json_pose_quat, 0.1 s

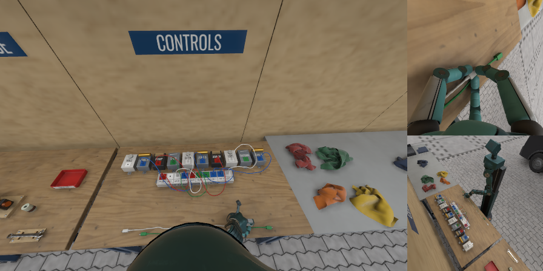R 236 -282 19, -1 -72 -69, -87 -34 37, 10, tips 0 -15 151, 8 5 153, -14 8 149. Base. Camera 107 -11 876, 69 -11 -71, -16 -99 0
{"arm": {"position": [0.236, -0.282, 0.019], "rotation": [0.341, 0.796, -0.462, 0.191], "gripper": 0.010, "thumb": [0.000, -0.015, 0.151], "index": [0.008, 0.005, 0.153], "middle": [-0.014, 0.008, 0.149]}, "base": [0.000, 0.000, 0.000]}

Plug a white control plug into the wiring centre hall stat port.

{"arm": {"position": [0.238, -0.279, 0.034], "rotation": [0.328, 0.804, -0.464, 0.173], "gripper": 0.000, "thumb": [0.000, -0.012, 0.150], "index": [0.000, 0.001, 0.148], "middle": [-0.012, 0.006, 0.149]}}
